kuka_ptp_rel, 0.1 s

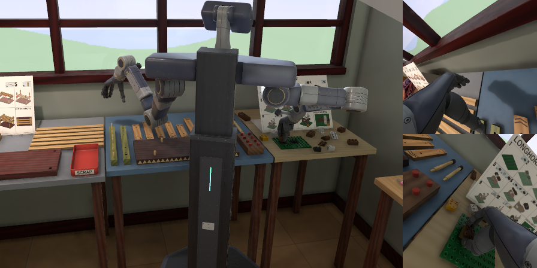R joints 86 87 -117 114 62 -30 20, 413 -289 36, 1 2 -100, 93 35 1, 25, tips 16 27 124, 23 68 125, 7 68 125, -10 43 56, -22 42 51. L joints 34 48 16 90 -19 -98 3, 433 580 167, 0 0 -100, -50 -87 0, 96, tips 15 12 123, 21 -106 124, 4 -106 125, -13 -107 122, -28 -104 102. Torso joints 524. Base. Camera -1414 -142 804, 91 13 -39, 16 -99 3

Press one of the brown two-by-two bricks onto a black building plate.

R: PTP_REL {A1 -0.19, A2 0.09, A3 -0.43, A4 -0.11, A5 -0.47, A6 0.41, A7 0.50}
R: GRIP(10.3)
L: PTP_REL {A1 -0.01, A2 -0.08, A3 0.02, A4 0.02, A5 0.02, A6 0.06, A7 0.01}
